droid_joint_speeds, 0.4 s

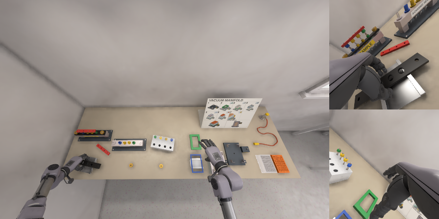R joints -38 9 127 22 -33 -18, 325 -255 208, 33 9 -94, 91 25 34, 96, tips 15 -12 123, 26 105 124, 5 106 125, -16 106 122, -40 102 103. L joints -12 46 51 107 -36 -80, 260 611 29, 0 -1 -100, -98 19 0, 47, tips 15 -16 124, 23 -78 125, 5 -78 125, -11 -40 66, -27 -38 59. Torso joints 723. Base. Head 0 62. Camera 225 0 968, 47 0 -88, 0 -100 0

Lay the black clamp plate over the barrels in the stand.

[0.00, 0.00, 0.00, 0.00, 0.00, 0.00, 0.00, 0.000, 0.000, 0.000, 0.000, 0.000, 0.000, 0.000, 0.000, 0.000, 0.000, 0.000, 0.000, 0.000, 0.000, 0.000, 0.02, -0.01, -0.03, 0.01, -0.01, -0.05, 0.53, 0.000, -0.004, 0.000, 0.000, 0.000, 0.000, 0.000, 0.000, 0.000, 0.000, 0.000, 0.000, 0.000, 0.000, 0.000, 0.000, 0.000, 0.000, 0.000, 0.00, 0.00]
